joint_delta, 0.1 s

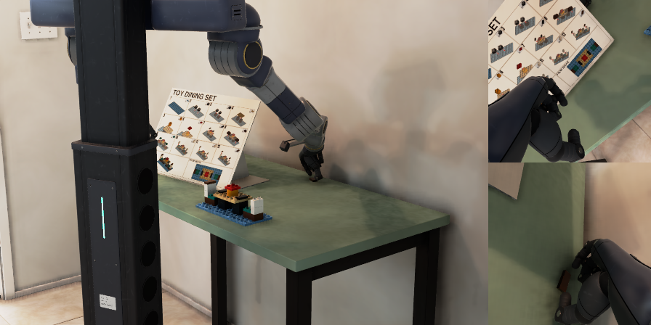R joints 14 53 -55 31 55 -34 -45, 704 -164 767, 22 -22 -95, 72 70 0, 26, tips 16 18 107, 16 75 108, 6 43 74, -10 40 66, -22 39 59. L joints 22 7 15 113 35 -104 -59, 382 290 888, 0 0 -100, -82 57 0, 25, tips 16 -19 106, 17 -75 108, 6 -43 74, -10 -40 66, -21 -39 60. Torso joints 608. Base. Camera -1490 -1035 1413, 86 44 -24, 45 -89 -1

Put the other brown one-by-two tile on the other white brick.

R499500501498503500494499t500500500i500500500m500501499l500500500 L500500500499500500500501t500500501i500500500m500500500r500500500l500500500 B500500500
